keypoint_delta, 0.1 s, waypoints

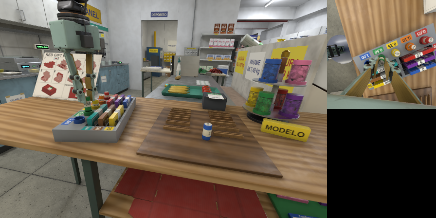R -289 155 540, 0 100 0, 50 0 87, 23. Camera 275, 1 34 94, 100 -4 0

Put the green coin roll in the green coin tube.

R501502501510500517488501479
